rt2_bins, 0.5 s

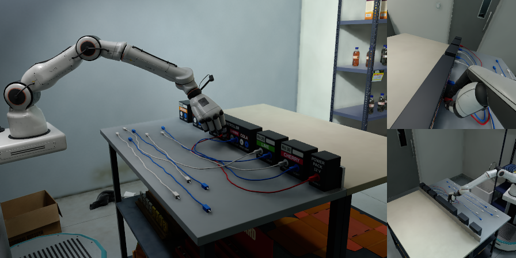R 728 -523 53, 38 -6 -92, -25 -97 -4, 0, tips 20 52 177, 23 80 179, 9 64 90, -15 61 80, -32 59 72. Base. Camera -208 -1604 492, 56 78 -28, 80 -60 -4

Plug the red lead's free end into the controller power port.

0 132 129 129 128 128 128 255 128 128 128 128 128 128 128 128 128 128 128 128 128 128 128 128 128 128
